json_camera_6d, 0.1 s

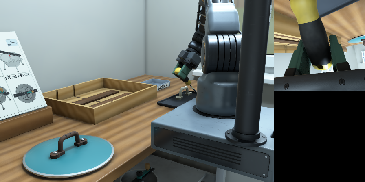R 185 -74 1230, -55 84 -5, 42 23 -88, 34. Base. Camera 368, -1 -97 -25
{"arm": {"position": [0.185, -0.074, 1.230], "rotation": [0.723, 0.502, 0.475, 0.421, 0.225, -0.878], "gripper": 0.034}, "base": [0.000, 0.000, 0.000]}

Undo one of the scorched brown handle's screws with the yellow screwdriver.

{"arm": {"position": [0.204, -0.107, 1.248], "rotation": [0.612, 0.713, 0.342, 0.239, 0.245, -0.939], "gripper": 0.030}, "base": [0.000, 0.000, 0.000]}
